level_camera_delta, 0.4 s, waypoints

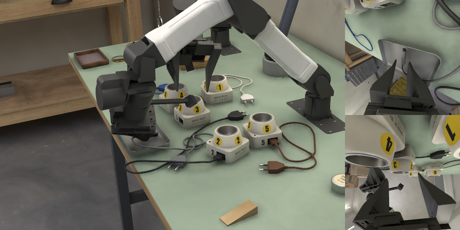R 9 589 1343, 2 61 -79, 98 16 14, 75. L -111 646 1220, -30 82 49, 9 53 -84, 30. Camera 1470, -3 44 90, 100 7 0

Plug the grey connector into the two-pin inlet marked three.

R500500500 L505503487471494482500
